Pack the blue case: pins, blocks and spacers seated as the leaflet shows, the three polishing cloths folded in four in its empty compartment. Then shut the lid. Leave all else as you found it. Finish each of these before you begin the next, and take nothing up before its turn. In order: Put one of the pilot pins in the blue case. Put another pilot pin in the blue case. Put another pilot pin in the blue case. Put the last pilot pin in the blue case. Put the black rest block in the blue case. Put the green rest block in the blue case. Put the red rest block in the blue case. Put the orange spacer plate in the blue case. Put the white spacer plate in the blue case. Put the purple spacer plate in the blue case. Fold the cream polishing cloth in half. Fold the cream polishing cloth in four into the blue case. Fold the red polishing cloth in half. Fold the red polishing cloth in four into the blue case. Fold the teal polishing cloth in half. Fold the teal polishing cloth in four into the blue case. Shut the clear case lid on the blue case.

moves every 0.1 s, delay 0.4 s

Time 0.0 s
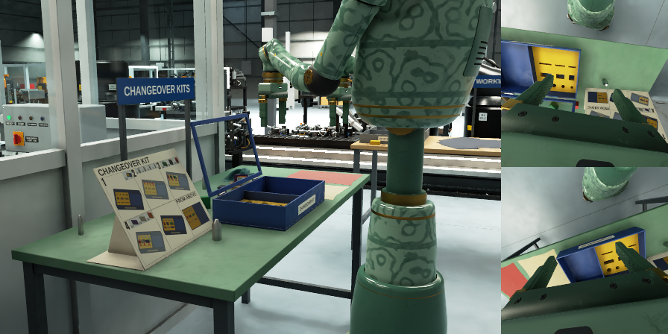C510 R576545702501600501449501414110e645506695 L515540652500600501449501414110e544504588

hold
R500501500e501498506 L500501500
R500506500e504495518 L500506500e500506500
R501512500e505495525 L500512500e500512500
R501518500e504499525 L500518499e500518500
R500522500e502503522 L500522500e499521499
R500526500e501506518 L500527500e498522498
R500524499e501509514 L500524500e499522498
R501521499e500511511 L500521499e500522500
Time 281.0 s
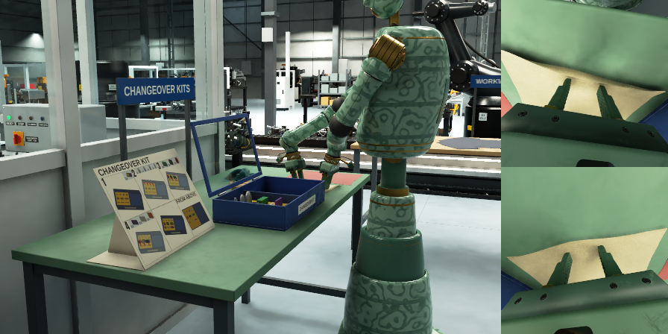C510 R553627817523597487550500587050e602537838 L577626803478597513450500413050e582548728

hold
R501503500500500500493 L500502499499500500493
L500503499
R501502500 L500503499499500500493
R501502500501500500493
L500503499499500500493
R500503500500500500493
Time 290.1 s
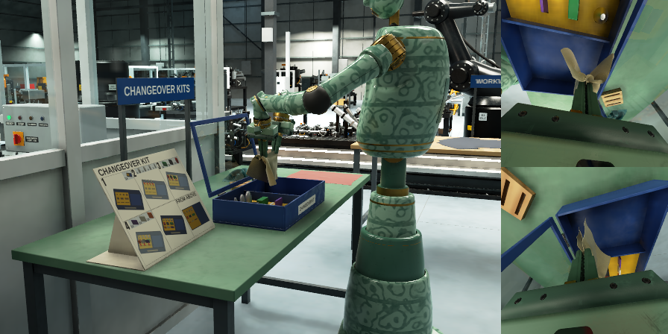C510 R521581769480596482589511456003e585521827 L510580743502596528411489544002e552522670

R501518499504499509500 L501518500504500509500
R500513500503500506500 L500514500503500506500
R500509500502500504500 L500510500502500504500
R501505500 L501505500
hold
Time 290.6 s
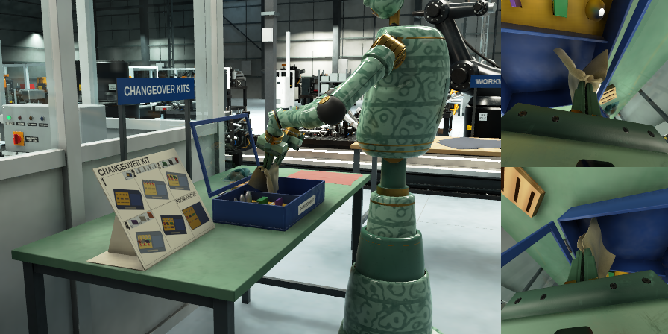C510 R523593769457590493584537459003e591529828 L512592743479590539417463541002e563530662

L500500500500500501500
L500499500
hold
R500499500
hold
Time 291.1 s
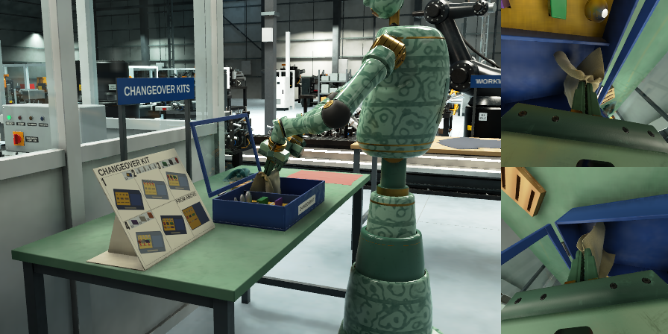C510 R523597769451587495581543461003e592531827 L512596743474587542419456540002e566533661

hold
hold
hold
hold
hold
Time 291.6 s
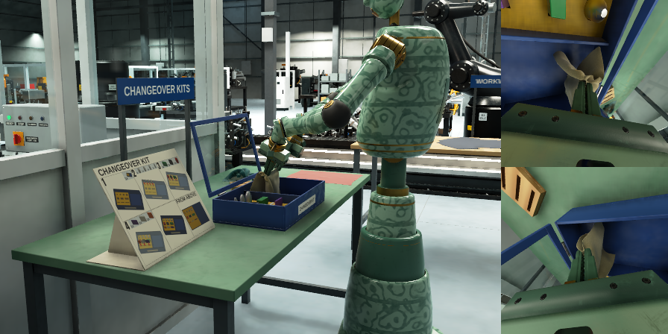C510 R523597769451587495581543461003e592531827 L512596743473587542420456540002e566533661

hold
R504500498 L504500498
R508500496500501500500 L508500496500500499500
R514500494499501499500e501501502 L513499494499500498500
R518500492499501497500 L517500493499500497500
R520500491499500496500 L521501491498500497500
R522501490498500496500 L522501490498500496500
R524503490498501495500 L523503490498501495500
R523504490497501495500 L524505490497501494500
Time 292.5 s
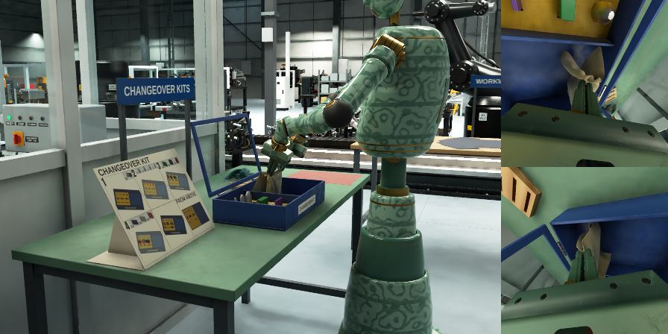C510 R527597767452588495581542460003e593532827 L516596741475588541419458540002e567532659

R523506489497500494500 L523506489497500494500
R522509490497500493500 L523508489497500493500
R522511490496500492500 L522511490496500492500
R521513490496500492500 L521513490495500492500
R519515491496500492500 L519515491495500492500
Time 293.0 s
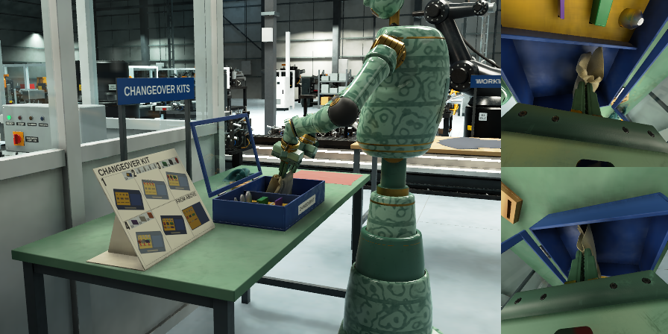C510 R539599761460591491584533457003e596535828 L528598736483591538416466542002e570530654

R518517492496500491500 L518516491496500492500
R516518493496500492500 L516518492496500492500
R514519493496500493500 L514520493496500492500
R512521495496500493500 L511522495496500493500
R509522496497500494500 L509522496497500494500
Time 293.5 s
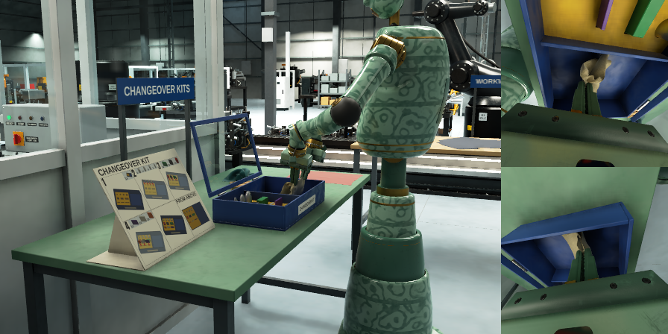C510 R550606756473595485588518456003e599538826 L539605731496595531412482544002e572530652

R507521497498500495500 L507521497498500496500
R505518498498500497500 L506518497498500497500
R505514498 L505514497498500498500
R504510499499500499500 L503510498
L502505499
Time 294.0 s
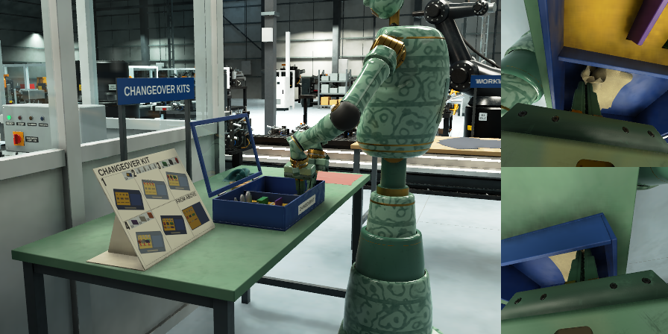C510 R556616753485597479589504455003e602542823 L544615728507596525411495545002e572533655

L501502500
R500502501
hold
hold
R501498501501500500519 L500498500500500499520
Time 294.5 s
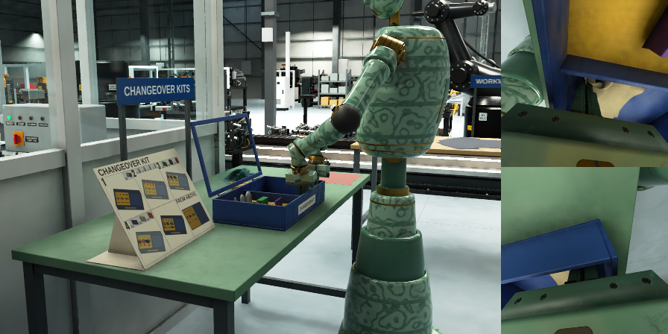C510 R558622752488597477589500455003e603544820 L547622727510597523411499545002e573536658

R502495502500500499500 L501495499
R501491501 L501491499
R501487500 L501486499
R502483500e494494508 L501482500
R501480500 L500480501500500499500
R499478501 L499478500
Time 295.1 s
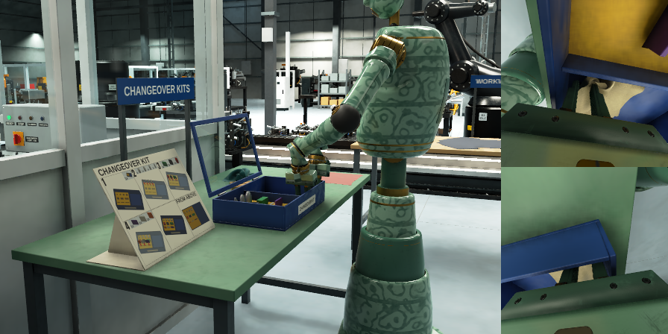C510 R559621753489597477589500455022e603544821 L547621727511597523411500545022e573536657

R498476502 L497476501
R497476503 L495476501
R495477505 L493477502
R493478507 L490478502
R490479508 L488479502
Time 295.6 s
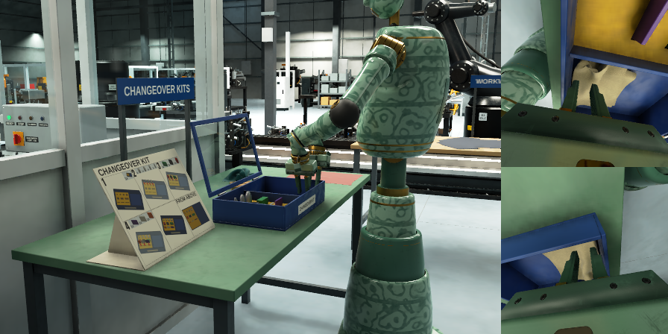C510 R558611753489597477589500455022e601541825 L547610727512597523411500545022e571532654

R490481508 L487481502
R491483508 L488483502
R492486507 L490486502
R493488506 L491488502
R495492505 L493491501
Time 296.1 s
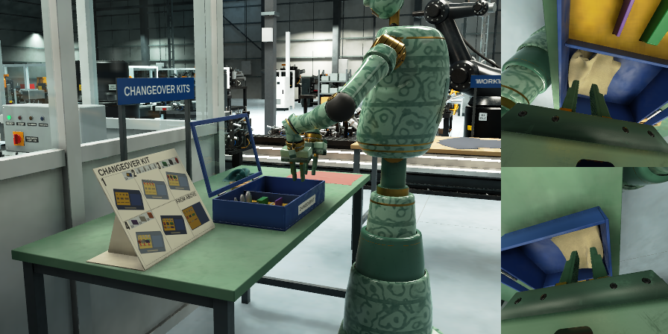C510 R555599756489597477589500455022e597536830 L542598728512597523411500545022e568526652

R496494504 L495494501
L497497501
hold
L500499500
hold
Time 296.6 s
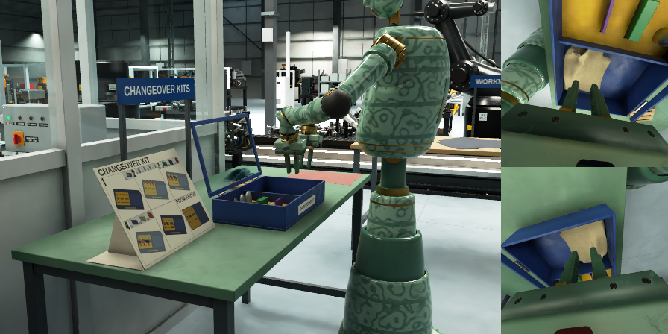C510 R551593759489597477589500455022e595532833 L537592728512597523411500545022e564524653

hold
B499495499
B498488499
B498480500
R501499503500500500500 B497472499
B496464499
B495458499
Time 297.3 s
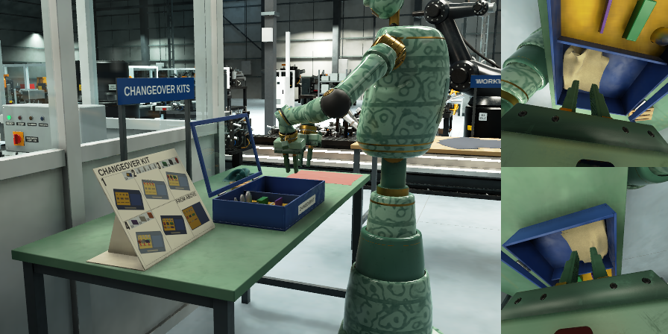C510 R551592760489597477589500455022e595532834 L536592729512597523411500545022e564523654

B494453498
B494449498
B493446498
B493444498
B493444498
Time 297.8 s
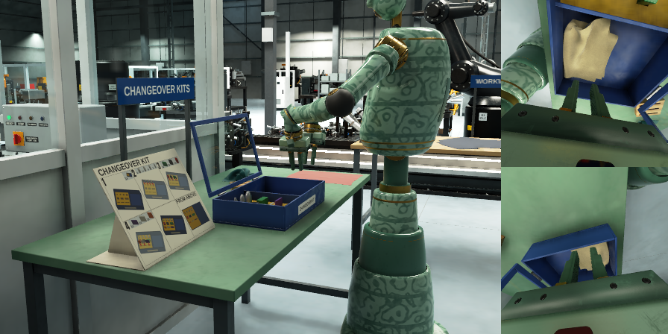C510 R557592775489597477589499455022e602532849 L543592744512597523411500545022e571523669

B494446498
B494450498
R500500499 B494454499
B495459499
B496465499
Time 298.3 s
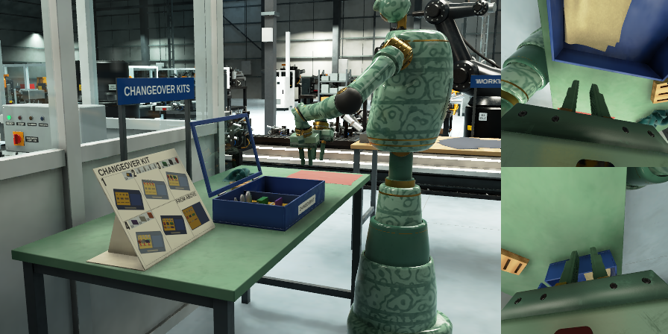C510 R570592802489597477589499454022e615532875 L556592771512597523411500546022e583523696

B497473499
B498481499
B499490500
hold
hold
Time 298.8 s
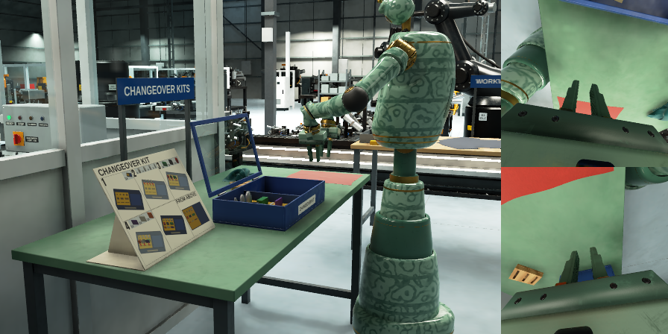C510 R581592824488597477589499454022e626532896 L566591793512597523411500546022e592523717

hold
hold
hold
R502500506500500500528 L501500504500500500528
R503500512 L501500508
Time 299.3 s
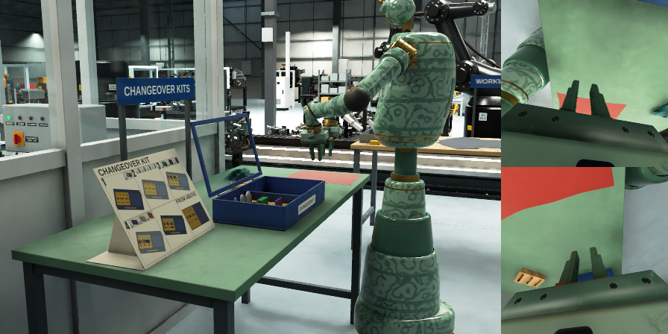C510 R583592828489597477589499454022e628532901 L568592798512597523411500546022e595523722

R504500521 L501500514499500501500
R505500528501499499500 L501500520499499501500
R506501535 L503501525499499501500
R507501540501499499500 L503501528
R509502543502499499500 L503501530499499501500
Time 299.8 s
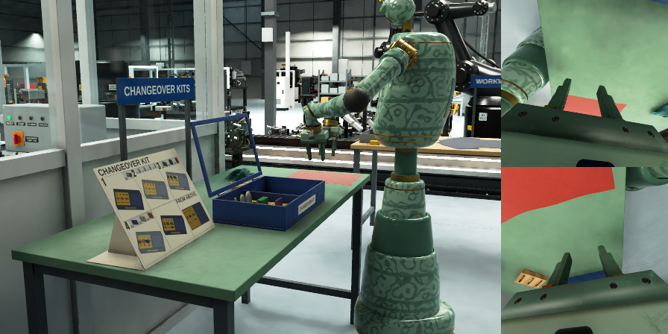C510 R583592830489597477589500454050e629532903 L568592799512597523411500546049e594524723

R509502544 L503501530498499501500
R509502543 L503502531
R509502543502499499500 L504502531499499501500
R509503543 L505502531499499501500
R509503543 L504502531499500501500
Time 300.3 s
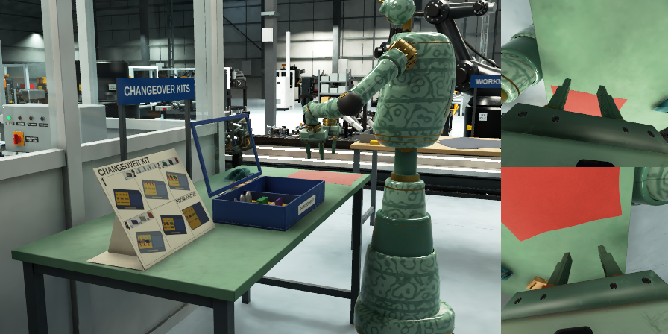C510 R587593850490597479589500455050e636530918 L569592812511597521411500545050e590529734

R510504542501500499500 L505504532499500501500
R511504542502500499500 L506504532499499501500
R511505542 L507505533499499501500
R511507542501499500500 L508507533499500501500
R512511541 L508511533499500501500
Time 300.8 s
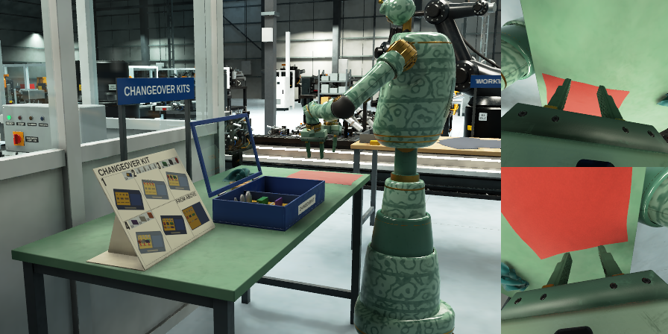C510 R591594873491598481590500456050e647526933 L571594829509598519410500544050e587532750

R512516538501500499500 L507516531
R510524533501500499500 L507523527
R508530527 L506529522500500501500
R506530518501500500500 L504531514
R503527510 L502529508500499501500
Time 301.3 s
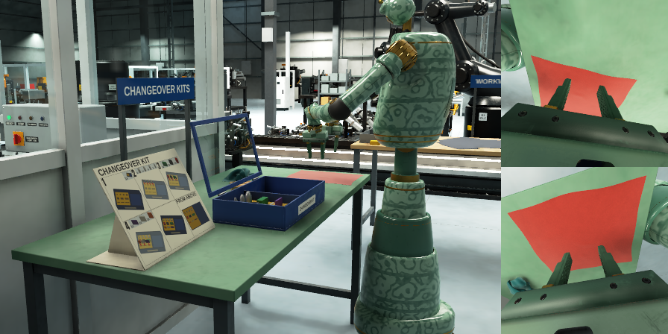C510 R597598896492598483590500457050e659522942 L575598847508598516410500543050e587535768

R501522504 L501522503
R500516501 L501516500
R501508500 L500509499
hold
hold
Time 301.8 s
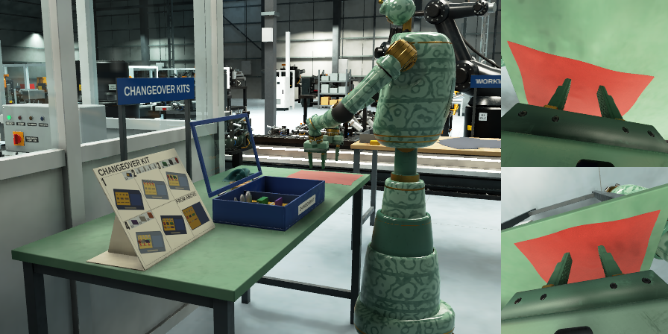C510 R601612908493598484590499457050e664525942 L577612858508599515410500543050e593539782

hold
R500500500 L500500500
R500504501500499500500 L501504501
R500509501 L501509501
R501511501 L501511501
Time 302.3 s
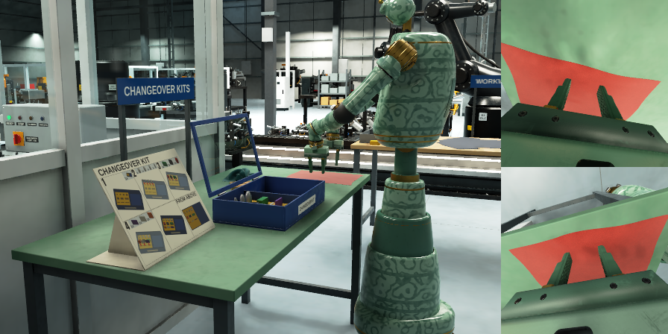C510 R601617909493598484590500457050e664527940 L577617858507599516410500543050e595540784

R501511501 L500511501
R501510501 L500510501
R500509500 L500509500
R500506500 L501506500
R500503500 L501504500
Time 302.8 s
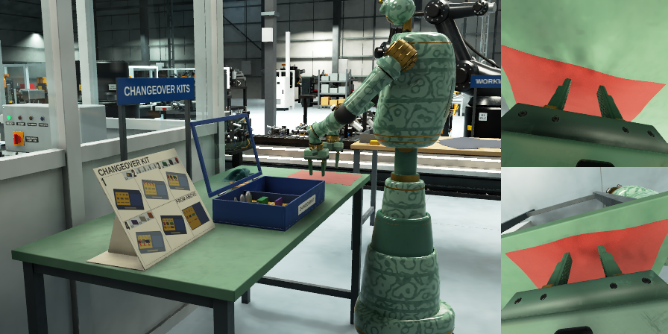C510 R601621909493598484591499458050e663529939 L577620858507598516409500542050e596541785

R500502500 L500503500
R500502500 L500502500
R500502499 L500502500
R500502499 L500502499
R501502500 L501503500
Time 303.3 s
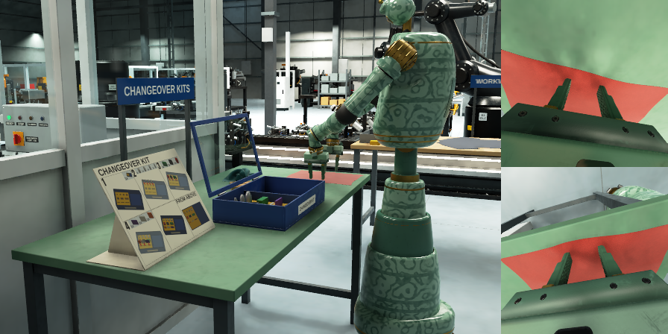C510 R601624910493598484591499458050e663531937 L577624859507599516409500543050e598541788

R501502500 L501503500
R500502500 L500502500
R500503500 L500502500
L500502500
R501502500 L500503499
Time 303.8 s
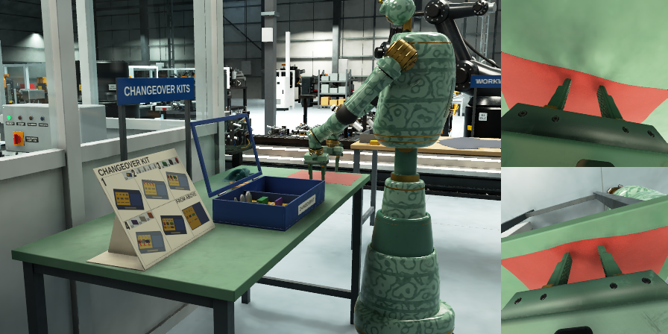C510 R602626909493598484591500458050e662531937 L577626859507598516409500542050e599541789

R500503500
R500503500
hold
hold
R500503500500500500493 L500502499500500500493
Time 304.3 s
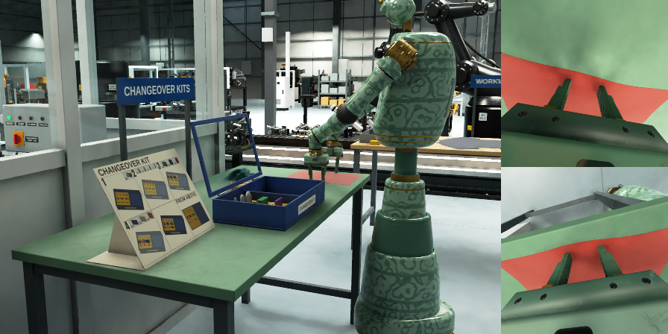C510 R602627909493598484591500458050e662532936 L577626859507598516410499543050e599541790

hold
R501502500500500500493 L500502500500500500493
R501502500500500500493
R501502500500500500493 L500503499500500500493
hold
R500502500500500500493 L500502499500500500493
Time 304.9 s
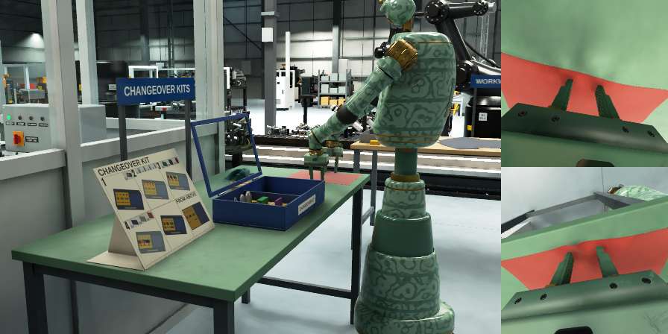C510 R601627909493598484591500458039e662532936 L577626859507598516410499543036e599541790

hold
R501503500500500500493 L500502499499500500493
hold
R501502500500500500493 L501503500500500500494
hold
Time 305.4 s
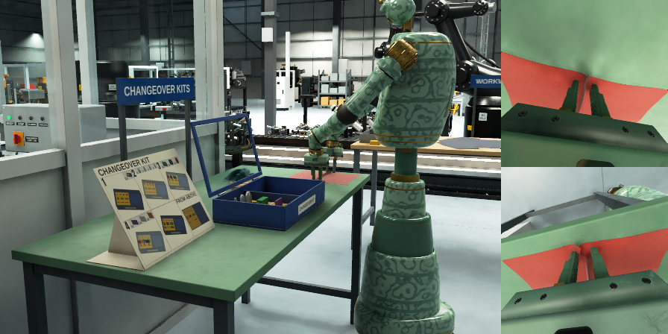C510 R601627909493598484591500458025e662532936 L577626859507598516410499543022e599541790

R501502500500500500496 L501502499500500499497
hold
R501503501500500500497 L500502499500500500497
L500503499
R501502500
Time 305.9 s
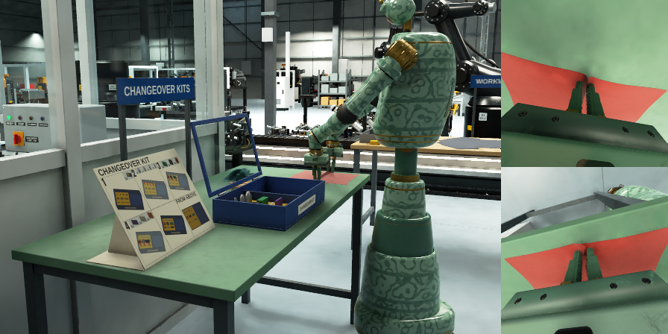C510 R601627909492598484591500458005e662532936 L577626859507598516410499543003e599541790

hold
L500502499
hold
hold
R501503501
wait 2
R501498500 L500498499
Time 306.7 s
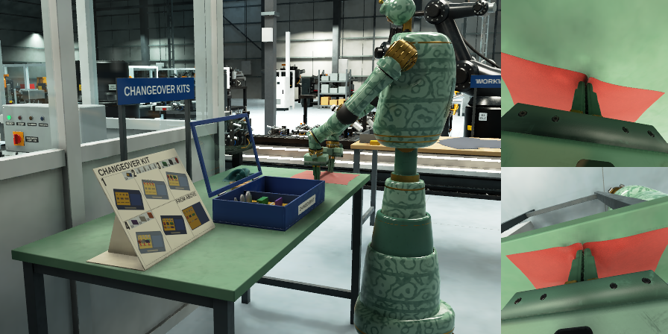C510 R601627909492598484591501458002e662532936 L577626859507598516410500543002e599541790

R501493500 L500493499
R500485501500501499500 L500485499
R501479500 L500478500
R500472500 L500473500
R499469501 L499469500
R499467502 L498467501
R499467501 L497467502499501499500
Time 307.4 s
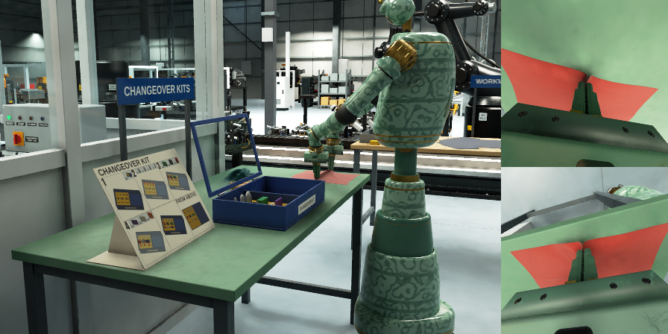C510 R601624909493598484590500457002e663531938 L577623859507598516410499543002e598541787

R498467501500501499500 L496467502
R496468502 L494467503499501500500
R494468504500501500500 L492469505500502500500
R493470505500502500500 L489470507500502500500
R490473507500503499500 L484473509500503500500
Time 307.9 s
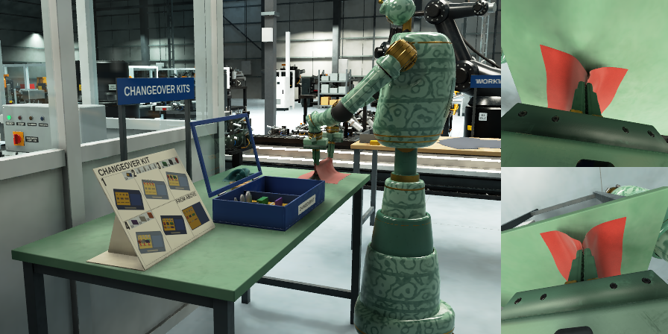C510 R601606910493599485590500457002e665523944 L576605859507598516410500543002e593538782

R486477508500504499500 L480477511500504500500
R483483509500505500500 L476482513500504500500
R483488510500505500500 L474487515500505500500
R485492510500504500500 L476492514500505500500
R487495508500503500500 L480495512500503501500
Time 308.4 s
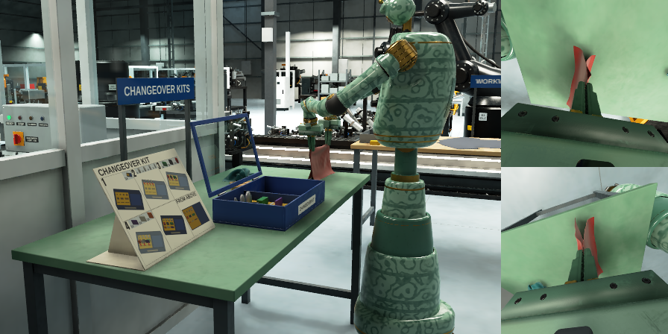C510 R597590912492599485588500453002e665516948 L570589863508599515412500547002e587531784

R490498506501503500500 L485497509500502501500
R493499504 L490499506500502501500
R496499502 L494499503
R499499500500501500500 L498500500
hold
